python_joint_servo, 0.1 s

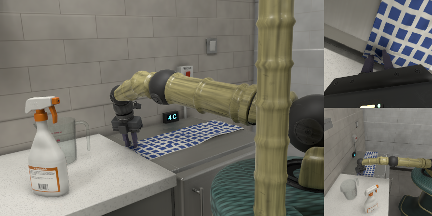R joints -43 78 -38 34 25 63 52, 697 353 20, 26 -12 -96, -43 -90 -1, 25. Torso joints 682. Camera -432 353 401, 97 -11 -21, -13 -99 -5
arm.servo_j([-0.744, 1.369, -0.658, 0.601, 0.435, 1.098, 0.909])
arm.gripper.move(0.025)
torso.move(0.682)

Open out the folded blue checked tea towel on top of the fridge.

arm.servo_j([-0.745, 1.363, -0.653, 0.613, 0.434, 1.088, 0.888])
arm.gripper.move(0.020)
